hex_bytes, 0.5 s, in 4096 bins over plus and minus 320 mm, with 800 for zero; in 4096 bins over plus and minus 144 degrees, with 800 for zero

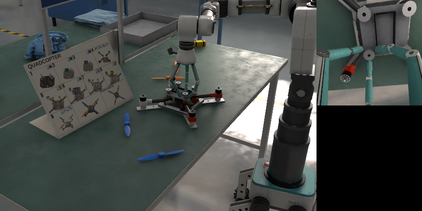R 110 731 1411, 0 100 0, 94 0 35, 31, tips 0 -22 199, 19 11 199, -19 11 200. Base. Camera 817, 0 49 87, 100 0 0

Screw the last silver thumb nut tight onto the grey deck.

8027FE8007FF80085CE538008298027DD7E87FD82A7EE7FD800800800
